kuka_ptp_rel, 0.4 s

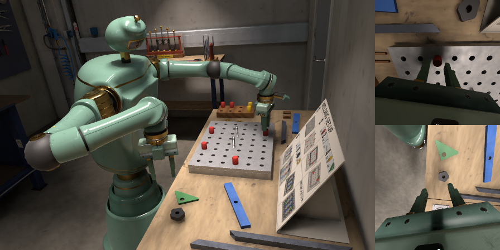R joints 110 86 -90 132 -124 117 -104, 360 -364 169, 1 0 -100, 93 36 1, 50. L joints 96 20 -88 58 119 -106 57, 638 167 86, 1 1 -100, -25 -97 -1, 34. Torso joints 258. Base. Camera 695 -1043 674, -30 86 -42, 95 28 -10

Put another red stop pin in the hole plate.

R: PTP_REL {A1 0.00, A2 -0.06, A3 0.00, A4 -0.03, A5 0.00, A6 0.01, A7 0.02}
L: PTP_REL {A1 5.39, A2 0.04, A3 0.76, A4 -0.16, A5 6.79, A6 -7.21, A7 3.36}
L: GRIP(49.8)
